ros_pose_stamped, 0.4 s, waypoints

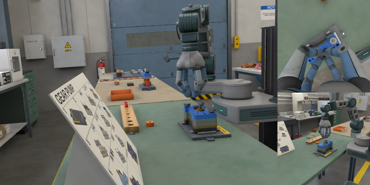R 358 253 997, -1 -1 -100, -98 -21 2, 19, tips 0 -18 157, 20 0 157, 0 20 157, -18 0 157. Base. Camera 656 1271 1177, -9 -98 -16, -99 10 -6
pose: {position: {x: 0.3576, y: 0.2530, z: 0.9973}, orientation: {x: 0.777, y: -0.629, z: -0.003, w: 0.008}}
gripper: {position: 0.0194}
thumb: {thumb_x: 0.0000, thumb_y: -0.0185, thumb_z: 0.1572}
index: {index_x: 0.0203, index_y: 0.0000, index_z: 0.1569}
middle: {middle_x: 0.0000, middle_y: 0.0199, middle_z: 0.1575}
ring: {ring_x: -0.0183, ring_y: 0.0000, ring_z: 0.1566}
base: {forward: 0.0000, left: 0.0000, turn_left: 0.000}

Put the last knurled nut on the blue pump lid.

pose: {position: {x: 0.3727, y: 0.3282, z: 0.9815}, orientation: {x: 0.859, y: -0.512, z: -0.004, w: 0.006}}
gripper: {position: 0.0052}
thumb: {thumb_x: 0.0000, thumb_y: -0.0065, thumb_z: 0.1512}
index: {index_x: 0.0023, index_y: 0.0010, index_z: 0.1479}
middle: {middle_x: 0.0020, middle_y: 0.0009, middle_z: 0.1475}
ring: {ring_x: -0.0023, ring_y: 0.0010, ring_z: 0.1485}
